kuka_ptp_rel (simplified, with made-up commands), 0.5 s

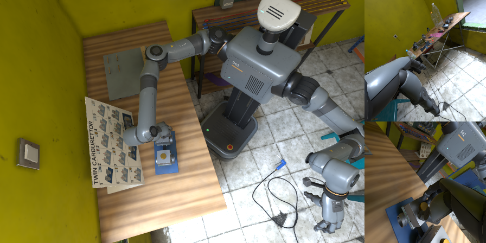R joints 87 48 -78 73 129 -108 -120, 555 -160 143, 0 1 -100, -97 23 0, 29, tips 17 24 124, 26 69 124, 6 70 125, -13 40 67. L joints -14 70 34 130 50 -104 64, 423 509 239, 1 0 -100, -64 -77 0, 96, tips 17 13 122, 29 -106 123, 6 -107 125, -18 -107 121. Torso joints 607. Base. Camera 710 148 1064, -27 -28 -92, -65 75 -3

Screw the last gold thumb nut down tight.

R: PTP_REL {A1 -0.21, A2 3.23, A3 -0.39, A4 2.05, A5 3.21, A6 5.36, A7 8.00}
R: GRIP(20.2)
R: SET_thumb({thumb_x -0.1, thumb_y 0.5, thumb_z -0.5})
R: SET_index({index_x 0.0, index_y -5.7, index_z 0.1})
R: SET_middle({middle_x 0.0, middle_y -7.9, middle_z -0.7})
L: PTP_REL {A1 0.02, A2 0.01, A3 0.14, A4 0.19, A5 0.06, A6 -0.20, A7 0.07}
